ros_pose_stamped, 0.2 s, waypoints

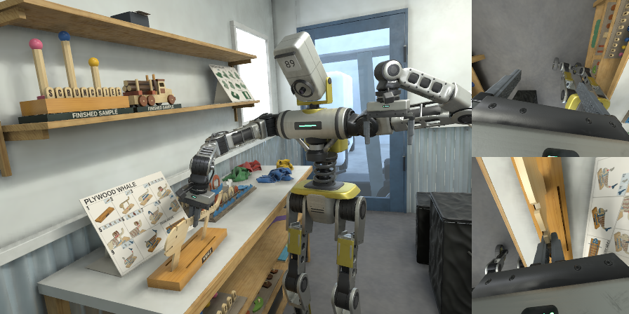R 590 -211 156, 5 -27 -96, 31 -91 27, 6. L 247 329 390, 0 0 -100, 0 -100 0, 110. Base. Camera 1288 555 553, -77 -61 -18, -61 79 -9
right_pose: {position: {x: 0.5905, y: -0.2108, z: 0.1560}, orientation: {x: 0.978, y: 0.157, z: 0.003, w: 0.137}}
right_gripper: {position: 0.0059}
left_pose: {position: {x: 0.2470, y: 0.3289, z: 0.3904}, orientation: {x: 1.000, y: 0.000, z: 0.001, w: 0.001}}
left_gripper: {position: 0.1100}
base: {forward: 0.0000, left: 0.0000, turn_left: 0.000}

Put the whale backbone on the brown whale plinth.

right_pose: {position: {x: 0.5972, y: -0.2276, z: 0.1503}, orientation: {x: 0.985, y: 0.160, z: -0.011, w: 0.069}}
right_gripper: {position: 0.0005}
left_pose: {position: {x: 0.2491, y: 0.3285, z: 0.3900}, orientation: {x: 1.000, y: 0.000, z: 0.000, w: 0.001}}
